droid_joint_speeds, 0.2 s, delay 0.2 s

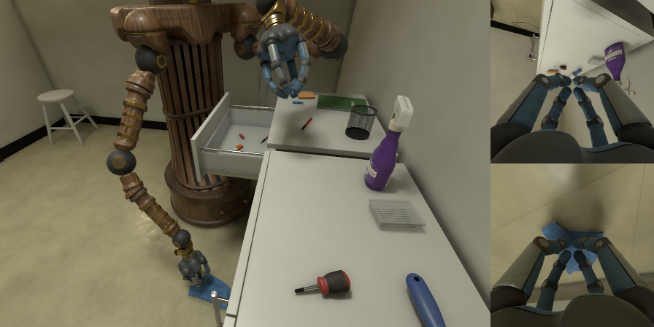R joints 63 45 -130 61 46 -29 -29, 548 -359 60, 23 8 -97, 37 91 16, 17, tips 0 -20 181, 18 -1 180, 0 17 179, -17 0 179. L joints 24 93 -64 112 59 -92 15, 737 -60 1011, 70 -25 -67, -20 83 -52, 13, tips 0 17 179, 17 0 179, 0 -16 179, -16 0 179. Torso joints 16. Camera 1188 -504 1223, -67 45 -59, 56 83 -1

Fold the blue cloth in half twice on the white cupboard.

[-0.29, -0.06, 0.12, -0.06, 0.07, -0.34, 0.10, 0.92, 0.000, 0.000, 0.000, 0.000, 0.000, 0.000, 0.000, 0.000, 0.000, 0.000, 0.000, 0.000, 0.00, 0.00, 0.00, 0.01, 0.00, 0.00, 0.00, 0.93, 0.000, 0.000, 0.000, 0.000, 0.000, 0.000, 0.000, 0.000, 0.000, 0.000, 0.000, 0.000, 0.000]
